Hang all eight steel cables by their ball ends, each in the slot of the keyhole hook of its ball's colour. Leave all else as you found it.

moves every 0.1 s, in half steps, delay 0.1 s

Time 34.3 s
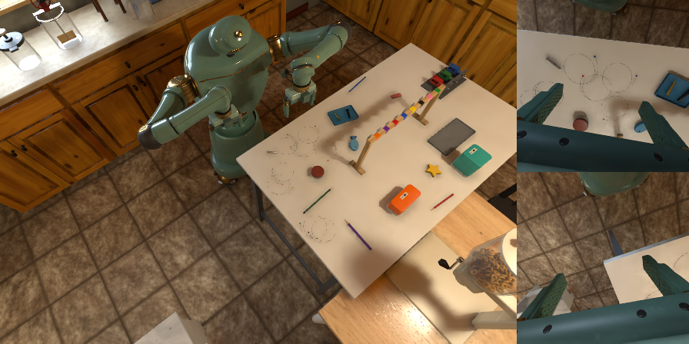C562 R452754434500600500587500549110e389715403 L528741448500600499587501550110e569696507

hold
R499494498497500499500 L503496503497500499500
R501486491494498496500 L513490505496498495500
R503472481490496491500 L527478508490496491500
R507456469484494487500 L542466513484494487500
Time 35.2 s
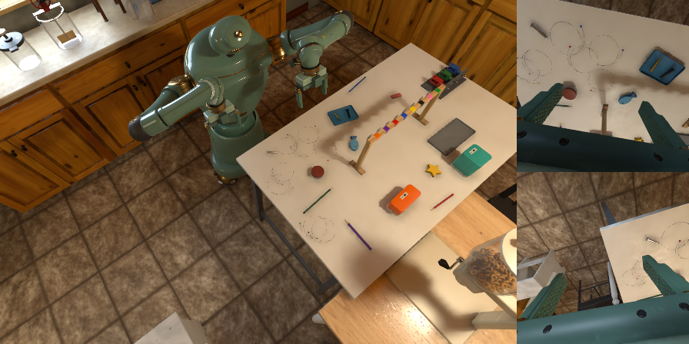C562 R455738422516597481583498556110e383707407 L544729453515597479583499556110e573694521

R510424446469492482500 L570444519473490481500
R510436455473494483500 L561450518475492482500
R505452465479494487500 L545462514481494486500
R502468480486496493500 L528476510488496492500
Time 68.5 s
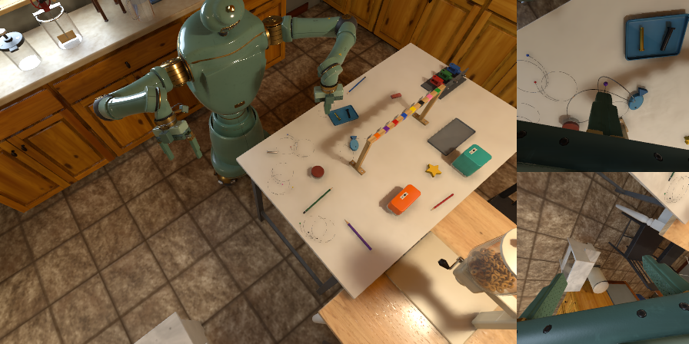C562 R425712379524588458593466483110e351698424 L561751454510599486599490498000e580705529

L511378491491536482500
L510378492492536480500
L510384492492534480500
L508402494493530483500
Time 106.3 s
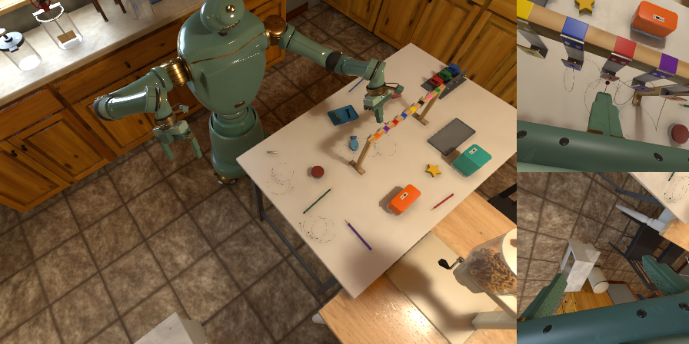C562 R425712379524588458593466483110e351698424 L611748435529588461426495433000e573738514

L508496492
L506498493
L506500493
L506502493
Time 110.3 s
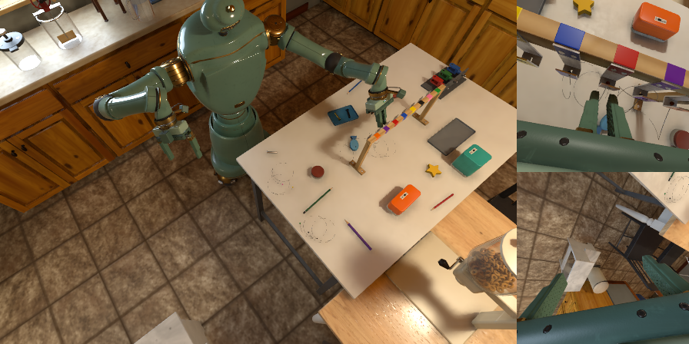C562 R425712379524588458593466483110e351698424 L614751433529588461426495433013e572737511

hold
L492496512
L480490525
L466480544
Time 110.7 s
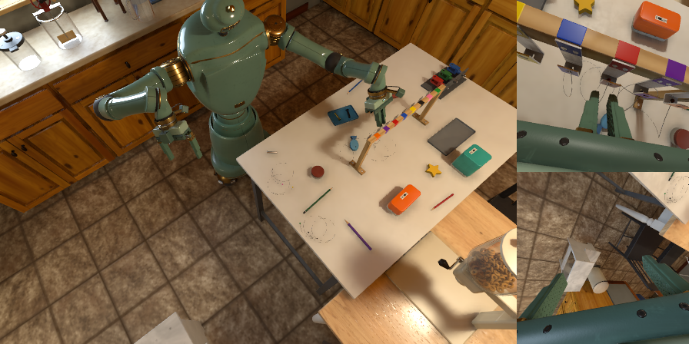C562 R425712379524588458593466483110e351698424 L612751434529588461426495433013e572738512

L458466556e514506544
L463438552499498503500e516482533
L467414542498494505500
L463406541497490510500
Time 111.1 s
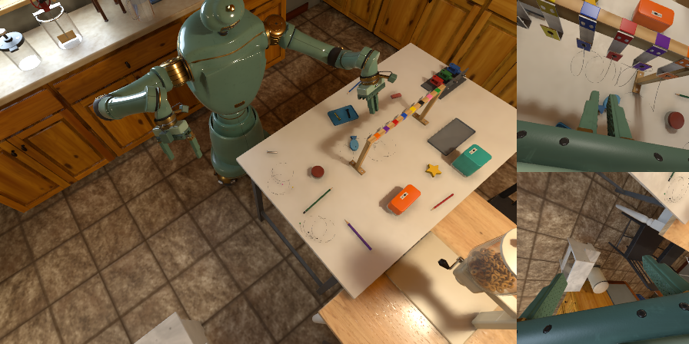C562 R425712379524588458593466483110e351698424 L605742444529587460426494433013e575738521

L453410549496486510500
L440422564493484514500
L429438575493482516500
L433452573495482515500
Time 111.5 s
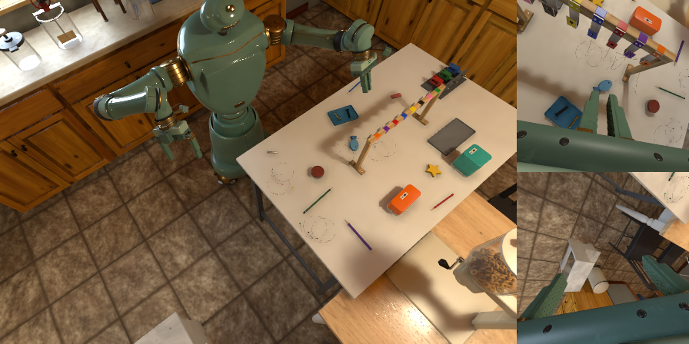C562 R425712379524588458593466483110e351698424 L593721456527587459436484425013e580724530

L441460561495484513500
L457470543497490510500
L473482528499494507500
L486492514
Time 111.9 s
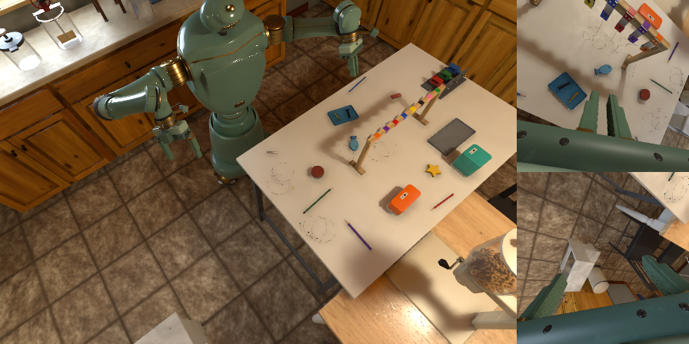C562 R425712379524588458593466483110e351698424 L582713468525587458445477420013e582713543

L495496504e499488509
Le500492504
hold
hold
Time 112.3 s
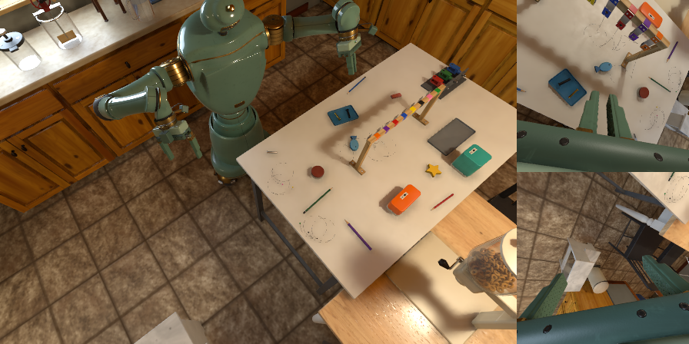C562 R425712379524588458593466483110e351698424 L581713469524587458446476419013e582711545

B502499497
B505496491
B508494485
B511492479
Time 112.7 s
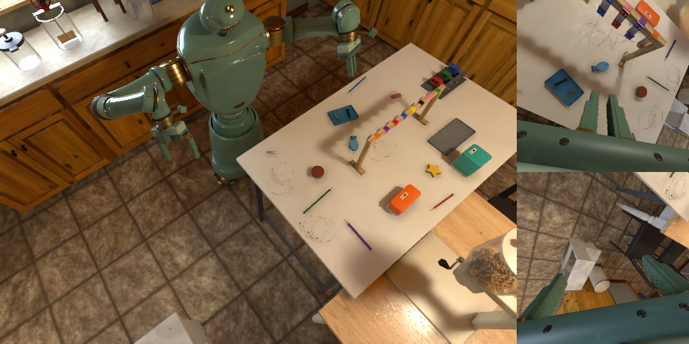C562 R422712378523587457592466481110e350698424 L580713465523587457445476420013e582711542

B515489473
B517487469
B519485465
B522484461
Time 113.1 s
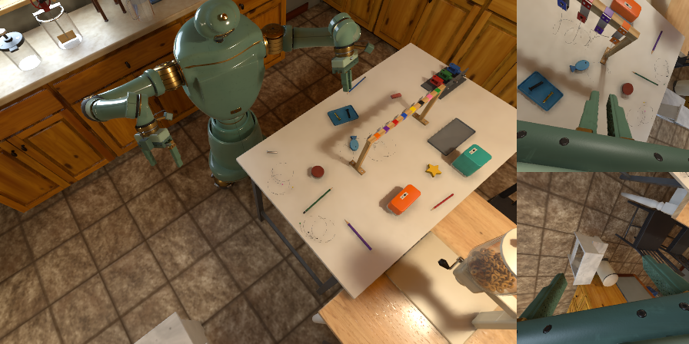C562 R407712372519588456590466473110e340698424 L572713444519588456438476425013e581711523

B523483457
B524482455
B524481455
B524481455
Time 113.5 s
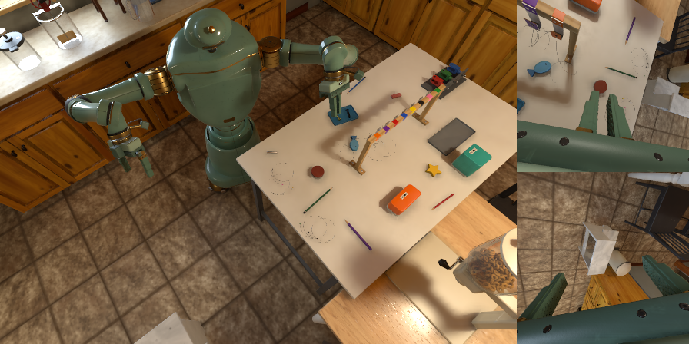C562 R384712364513588453586466462110e325698425 L557713414513588454429476434013e576711492

B525481455
B524482456
B522483459
B520484462
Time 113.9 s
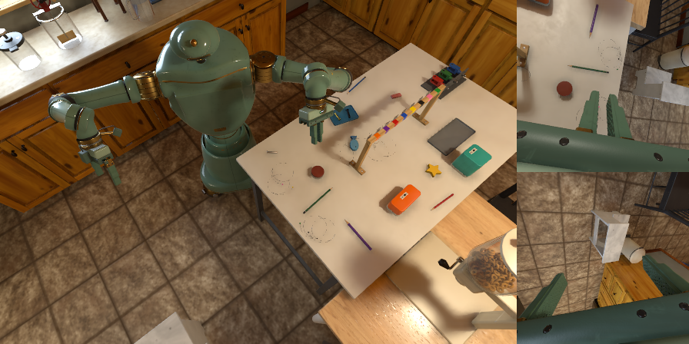C562 R358713360507588452580466450110e308698429 L536713386507588452420476445013e567711460

B518486467
B516488471
B513490476
B510493482
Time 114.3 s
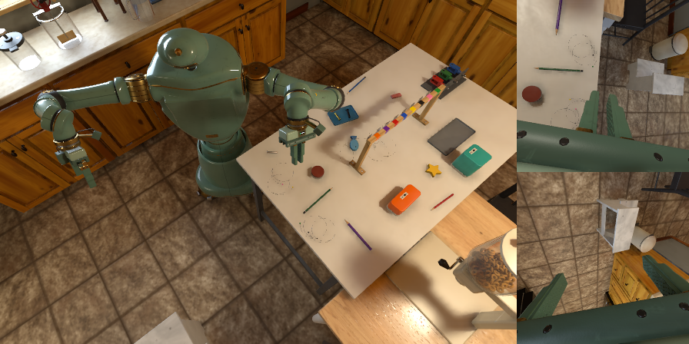C562 R340712360502588452575466442110e296698433 L520713368502588452415476453013e557711437

B507495488
B503498494
R501498502
hold
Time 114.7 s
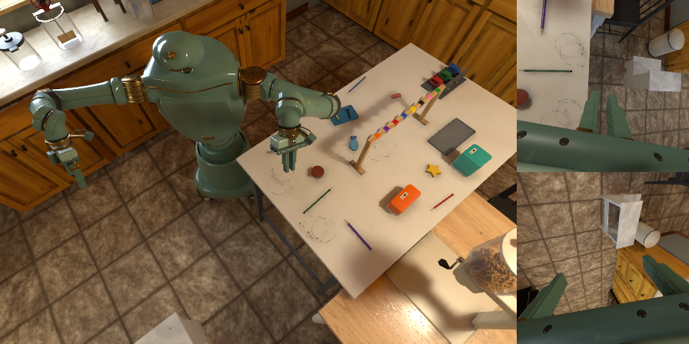C562 R334712360501588452573466440110e292698435 L514713362501588452414476455013e552711429

hold
hold
L501502497502492504500
L504508494504484509500
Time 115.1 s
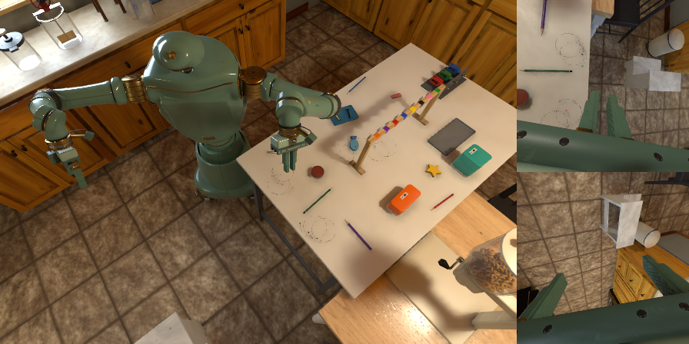C562 R334712360501588452573466440110e292698435 L514713362501588452414476455013e552711429

L506516489504470516500
L509524481507456523500
L511530474510440530500
L514536471512428534500
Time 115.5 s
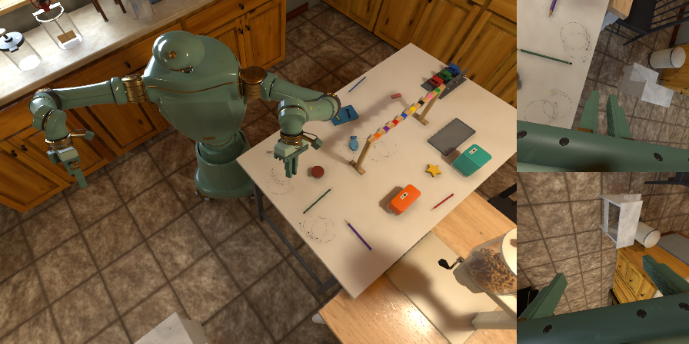C562 R334712360501587452573466440110e292698435 L516717359501590457434468432013e552711428

L516538470514424533500
L515540468513422531500
L515540468514420529500
L517538467513418527500
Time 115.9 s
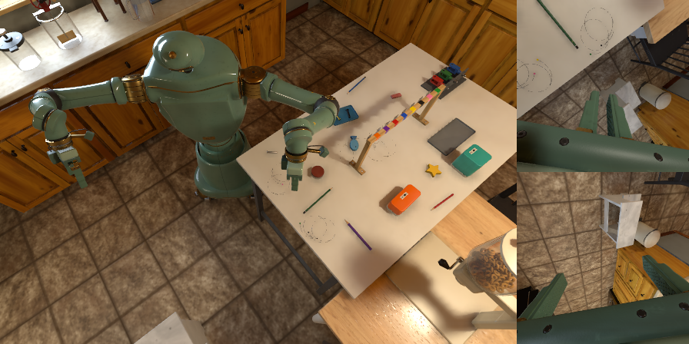C562 R335712360501587452573466440110e292698435 L519727352500594467493467406013e550711425

L517538467512418525500
L515538468514418523500
L515538468513418521500
L515538468513418516500
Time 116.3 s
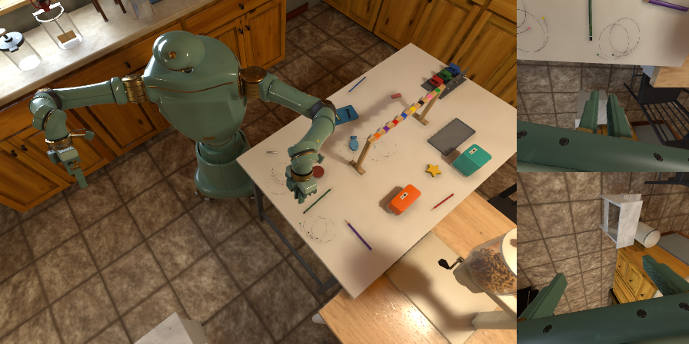C562 R335712360501587452573466440110e292698435 L523736344500598478556482419013e546710420

L515538468512416514500
L515538468512416513500
L516542470513418510500
L514550471512420508500
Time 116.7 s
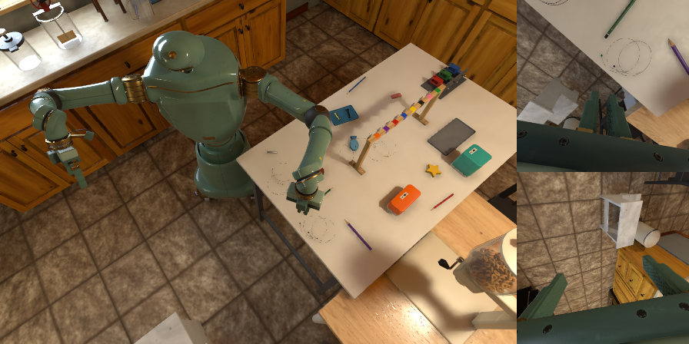C562 R334712360501587452573466440110e292698435 L527745337500599489595496469013e540709413

L512564476511430506500
L508580482509444505500
L504594490505458502500
L503598497504470500500
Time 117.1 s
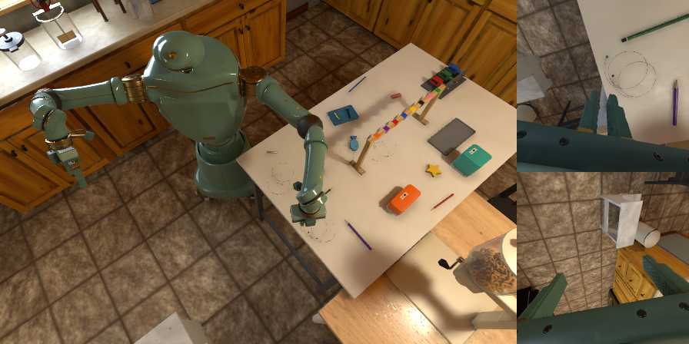C562 R334712360501588452573466440110e292698435 L529761332500600497598501518013e534712406

L500594500503478501500
L498582501502484499500
L498558501500490500500
L500534500500494500500
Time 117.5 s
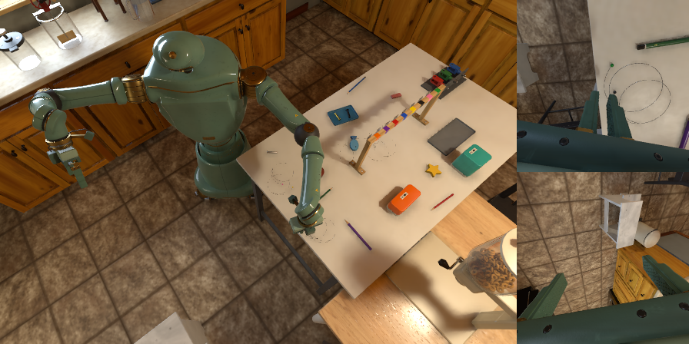C562 R335712360501588452573466440110e292698435 L529781332500600500594500534013e531721404

L501514502
hold
hold
hold
hold
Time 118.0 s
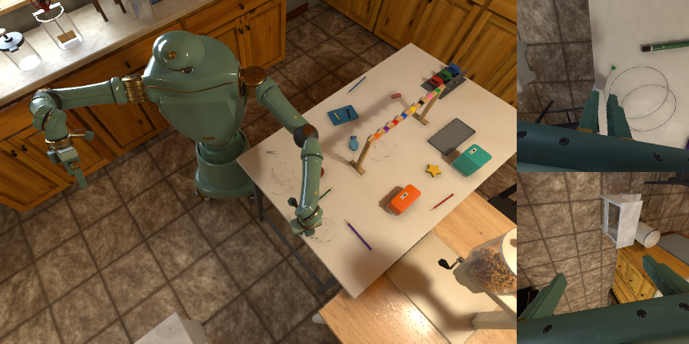C562 R334712360501588452573466440110e292698435 L529784332500600500594500535013e531724404

hold
L498498501
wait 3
L498504505500504500500
L496508510500506500500
L496512517500508500500
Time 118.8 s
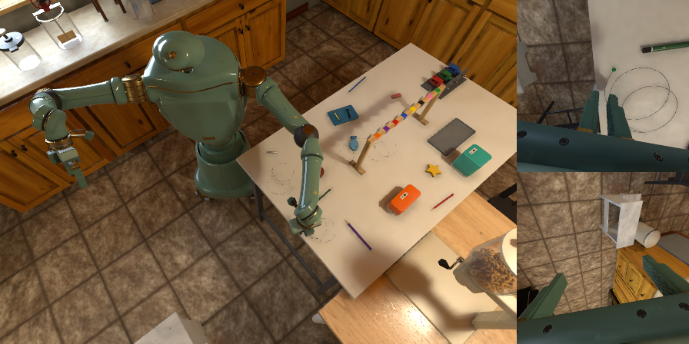C562 R334712360501588452573466440110e292698435 L528784333500600500594500534013e531724404

L495514519500508500500
L495516513500506500500
L497516508500504500500
L497514503
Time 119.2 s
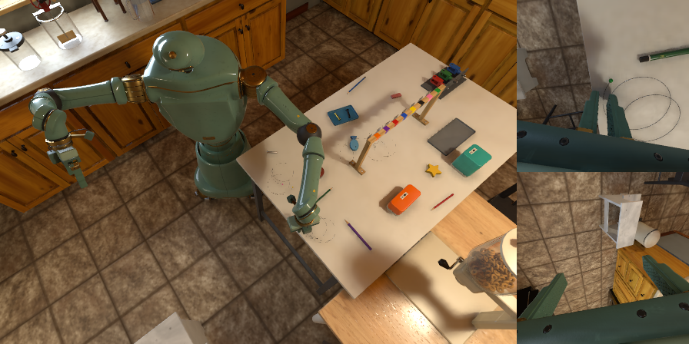C562 R335712360501588452573466440110e292698435 L527788336500600500596500529013e534725407

L499510503
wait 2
L500502500
hold
L501502502501500502497
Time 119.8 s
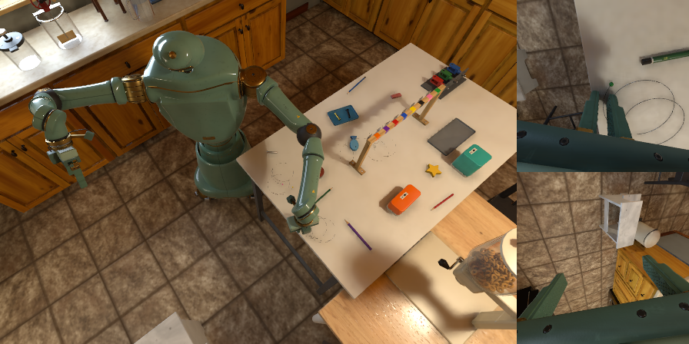C562 R334712360501587452573466440110e292698435 L527789336501600500596499528013e534727407

hold
L500502500500500500497
hold
L500502500500500500497
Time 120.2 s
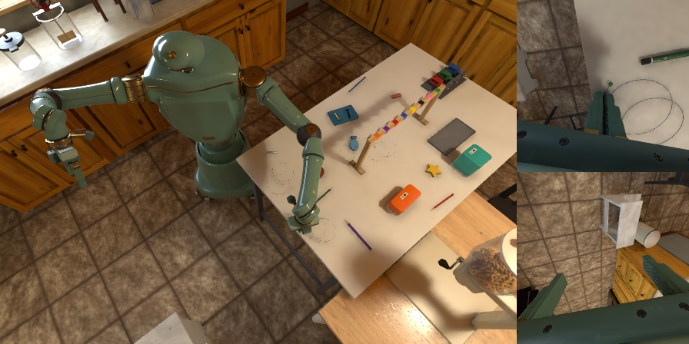C562 R334712360501587452573466440110e292698435 L527789336500600500596500528004e534727407

hold
hold
hold
hold
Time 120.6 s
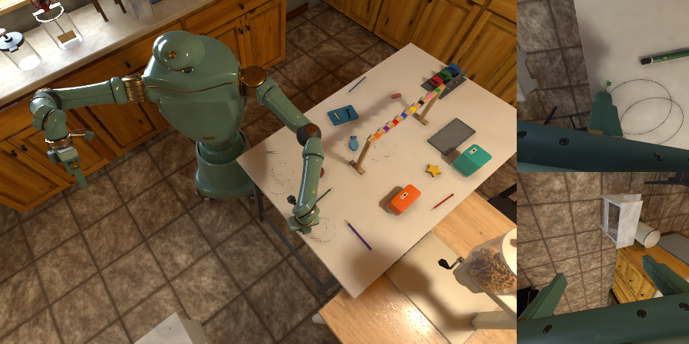C562 R334712360501587452573466440110e292698435 L527789336500600500596500528000e534727407

hold
L499492503498502501500
L502482504
L505466507497504499500
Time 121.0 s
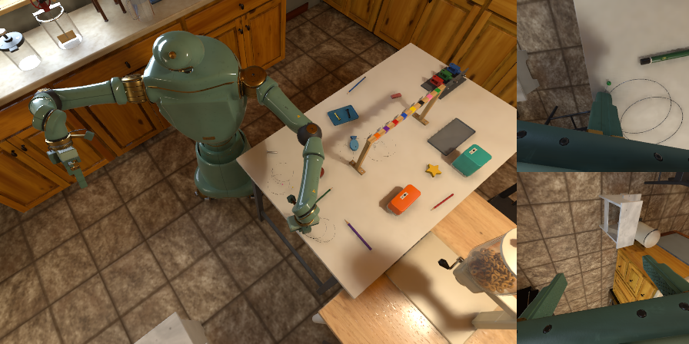C562 R334712360501588452573466440110e292698435 L527788336500600500596500527000e535726408

L509448511497510497500
L515430515494514496500
L519416520492518497500
L521406524491524495500
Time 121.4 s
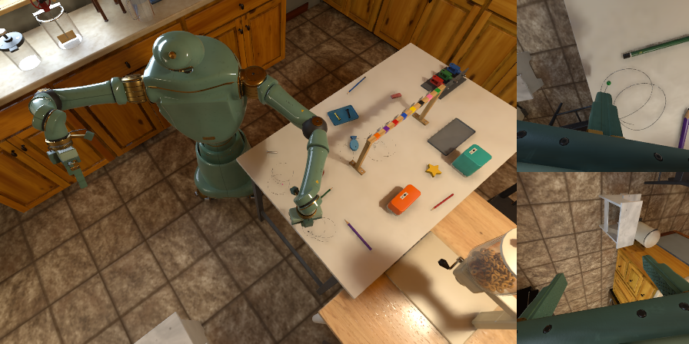C562 R334712360501588452573466440110e292698435 L530776338502600496598499520000e539722411

L523398523490528491500
L523392523489530489500
L522388521488532487500
L521382519488534486500
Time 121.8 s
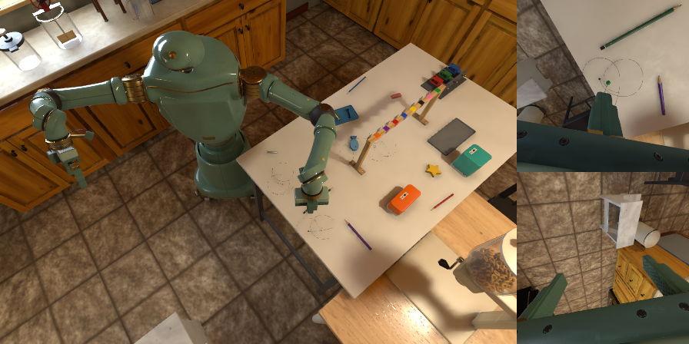C562 R334712360501588452573466440110e292698435 L534756342506599487600494501000e546714419

L520380518489538483500
L516380517491540482500
L512384519491540482500
L502398521492544482500
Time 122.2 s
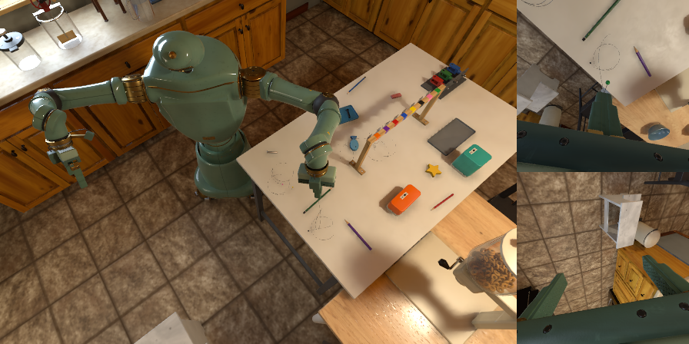C562 R334712360501588452573466440110e292698435 L538726347513596474593480471000e548706423

L491414525494550481500
L476434527498556479500
L466456529500558478500
L455474532502560480500
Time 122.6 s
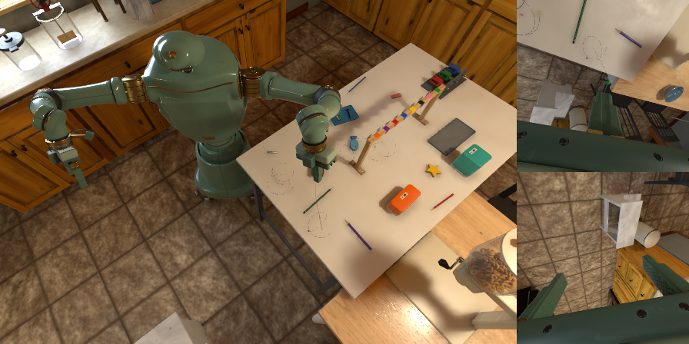C562 R334712360501588452573466440110e292698435 L535709352515593465571466438000e549700426

L447488535505562481500
L445496535505564481500e506494515
L443500534505564481500e505494511
L441502535505562481500e502498504
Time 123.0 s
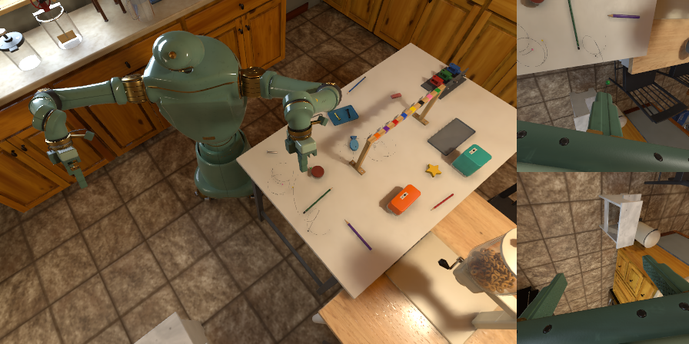C562 R335712360501588452573466440110e292698435 L524706359511591461528459413000e550699429

L440502533503562481500e503496507
L441500535503564481500e499492503
L442500537502562480500e497494499
L442502532501560480500e498492501
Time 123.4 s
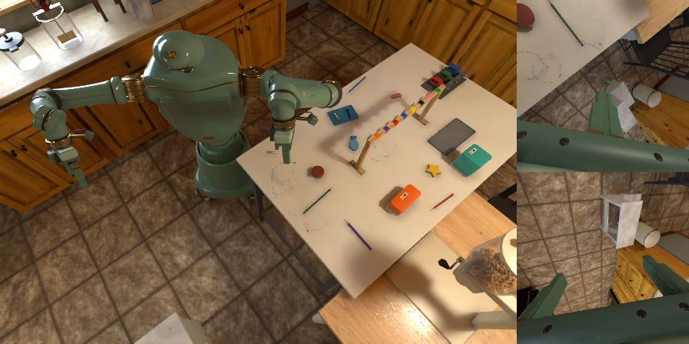C562 R335712360501588452573466440110e292697435 L512706366506591459484460410000e551698430

L446500531501558480500
L455500527499550483500
L463500522499540487500
L474500515501526491500
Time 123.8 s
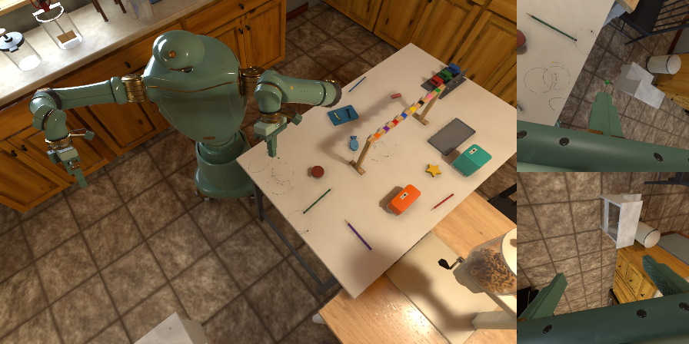C562 R334712360501588452573466440110e292697435 L499706373502590456438466429000e550696429

L485500511500516496500
L493500505499508498500
hold
hold
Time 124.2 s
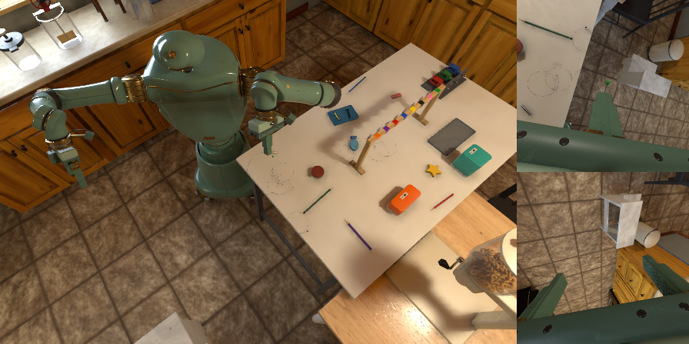C562 R335712360501588452573466440110e292697435 L497706375500590456430469436000e549696428

hold
L501498502
hold
hold
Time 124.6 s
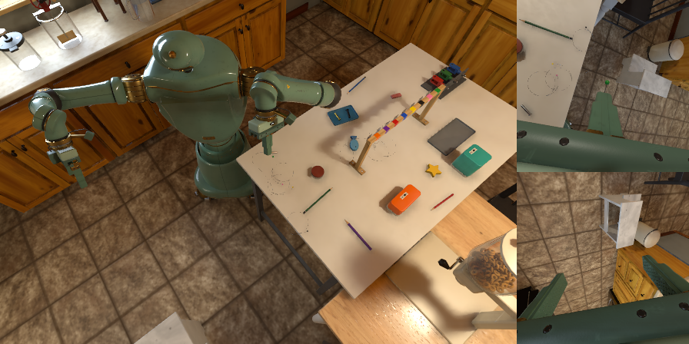C562 R334712360501588452573466440110e292697435 L497706375500590456430469436000e549696428

hold
hold
hold
hold
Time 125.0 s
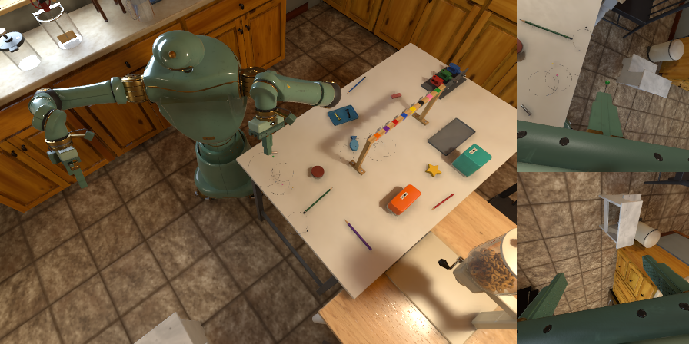C562 R334712360501588452573466440110e292697435 L497706375500590456430469436000e549696428

hold
hold
hold
hold
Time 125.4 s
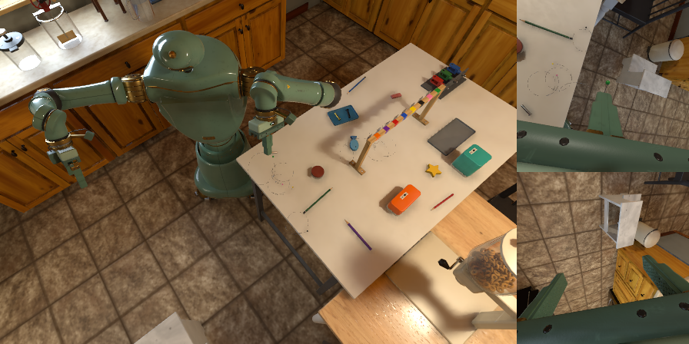C562 R334712360501588452573466440110e292697435 L497706375500590456430469436000e549696428

hold
hold
hold
hold
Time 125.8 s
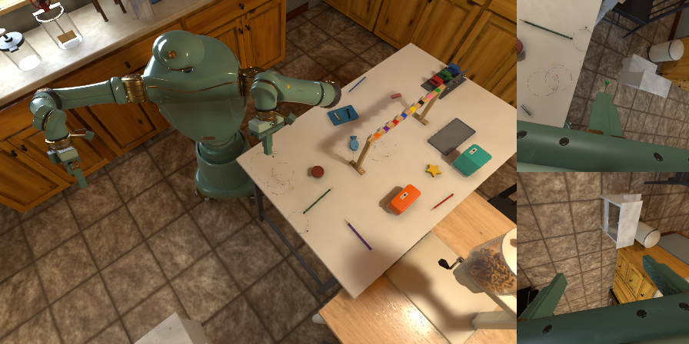C562 R334712360501588452573466440110e292697435 L497706375500590456430469436000e549696428

hold
hold
hold
hold
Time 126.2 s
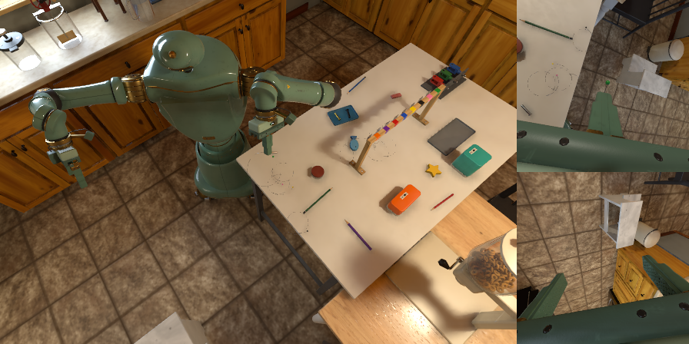C562 R334712360501588452573466440110e292697435 L497706375500590456430469436000e549696428

hold
hold
hold
hold
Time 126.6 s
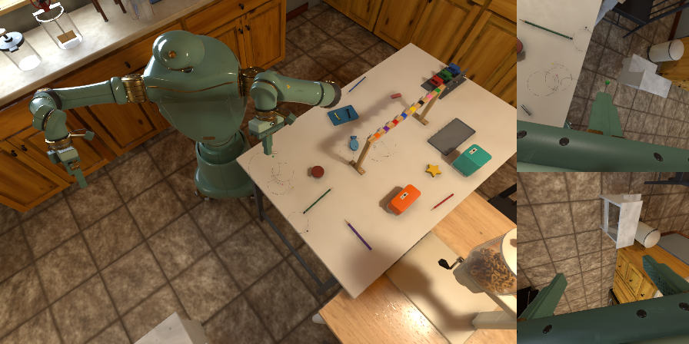C562 R334712360501588452573466440110e292697435 L497706375500590456430469436000e549696428

hold
hold
hold
hold
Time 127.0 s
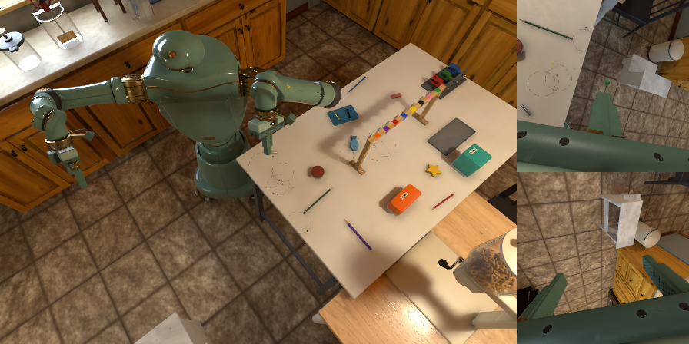C562 R334712360501588452573466440110e292697435 L497706375500590456430469436000e549696428

hold
hold
hold
hold
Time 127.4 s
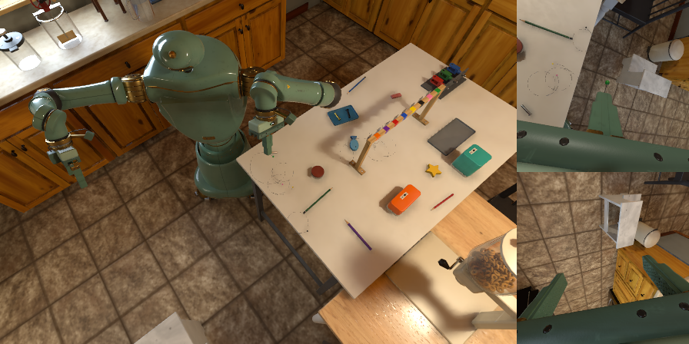C562 R334712360501588452573466440110e292697435 L497706375500590456430469436000e549696428

hold
hold
hold
hold
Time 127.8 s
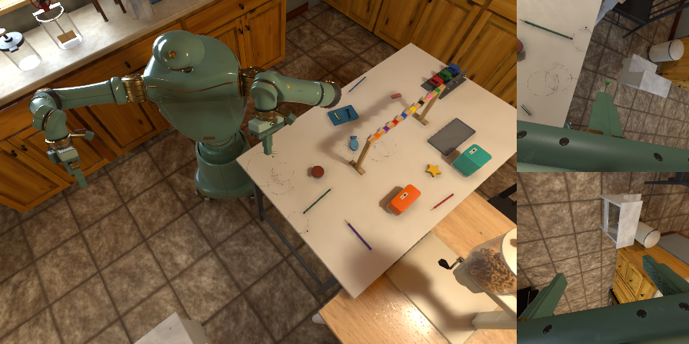C562 R334712360501588452573466440110e292697435 L497706375500590456430469436000e549696428

hold
hold
hold
hold
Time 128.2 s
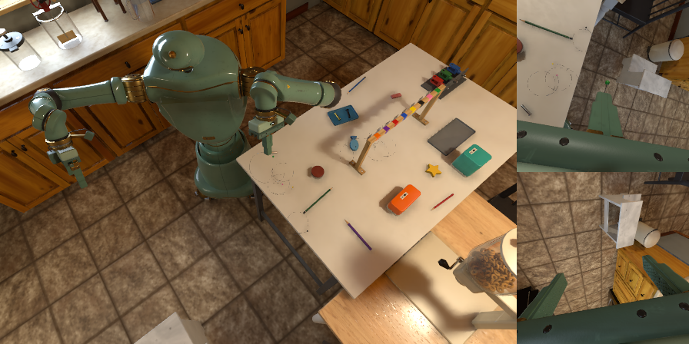C562 R334712360501588452573466440110e292697435 L497706375500590456430469436000e549696428

hold
hold
hold
hold
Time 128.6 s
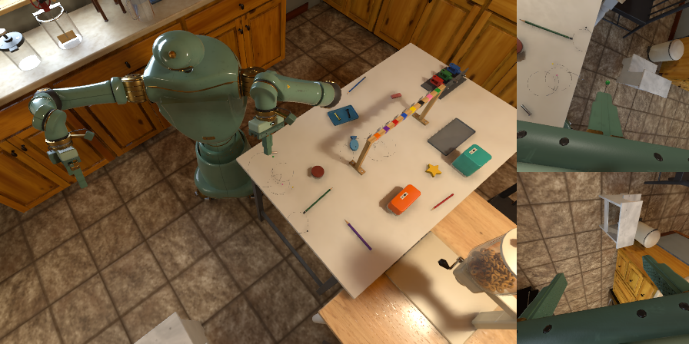C562 R334712360501588452573466440110e292697435 L497706375500590456430469436000e549696428

hold
hold
hold
hold
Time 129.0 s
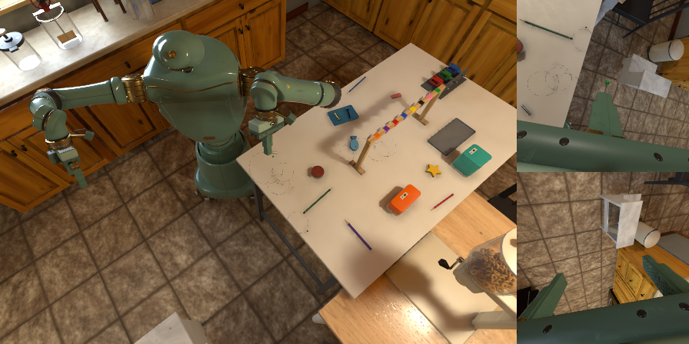C562 R334712360501588452573466440110e292697435 L497706375500590456430469436000e549696428

hold
hold
hold
hold
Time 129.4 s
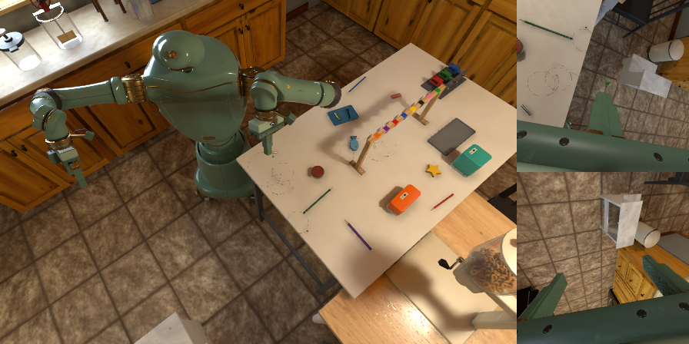C562 R334712360501588452573466440110e292697435 L497706375500590456430469436000e549696428

hold
hold
hold
hold
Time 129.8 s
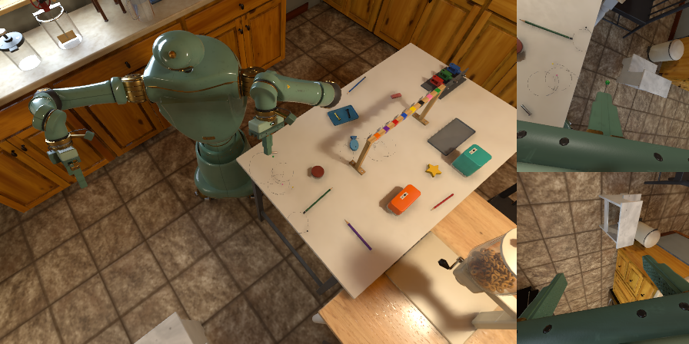C562 R334712360501588452573466440110e292697435 L497706375500590456430469436000e549696428

hold
hold
hold
B499502506
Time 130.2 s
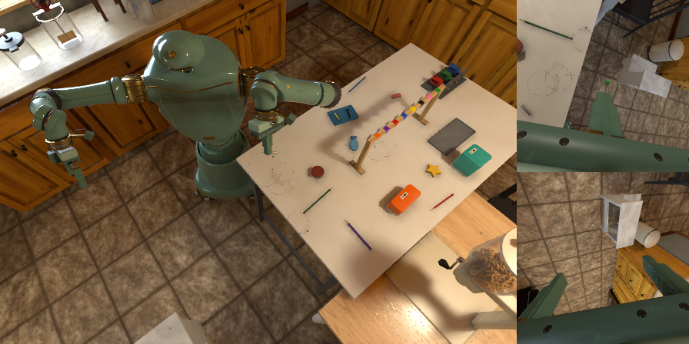C562 R334712360501588452573466440110e292697435 L497706375500590456430469436000e549696428

B498506517
B496510530
B494514543
B493517553
